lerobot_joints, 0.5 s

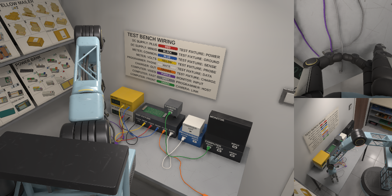R joints -18 65 1 83 4 32 -109, 761 261 40, -3 5 -100, -56 82 6, 0, tips 0 -13 158, 30 103 173, 0 7 161, -30 95 176. Torso joints 677. Base. Camera -403 -237 975, 85 12 -52, 15 -99 2
{"j1.pos": -18.1, "j2.pos": 65.4, "j3.pos": 1.5, "j4.pos": 82.9, "j5.pos": 4.2, "j6.pos": 32.5, "j7.pos": -109.1, "grip.pos": 0, "thumb_x.pos": 0.0, "thumb_y.pos": -12.6, "thumb_z.pos": 157.9, "index_x.pos": 30.3, "index_y.pos": 103.2, "index_z.pos": 173.3, "middle_x.pos": 0.0, "middle_y.pos": 7.5, "middle_z.pos": 161.1, "ring_x.pos": -30.3, "ring_y.pos": 94.8, "ring_z.pos": 176.4, "t1.pos": 677.1, "forward.pos": 0.0, "left.pos": 0.0, "turn_left.pos": 0.0}

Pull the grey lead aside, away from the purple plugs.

{"j1.pos": -18.3, "j2.pos": 65.5, "j3.pos": 1.5, "j4.pos": 82.5, "j5.pos": 4.1, "j6.pos": 32.5, "j7.pos": -109.0, "grip.pos": 0, "thumb_x.pos": 0.0, "thumb_y.pos": -7.6, "thumb_z.pos": 155.2, "index_x.pos": 30.3, "index_y.pos": 107.2, "index_z.pos": 170.2, "middle_x.pos": 0.0, "middle_y.pos": -2.4, "middle_z.pos": 155.1, "ring_x.pos": -30.3, "ring_y.pos": 94.4, "ring_z.pos": 176.8, "t1.pos": 677.1, "forward.pos": -0.1, "left.pos": 0.0, "turn_left.pos": 0.0}
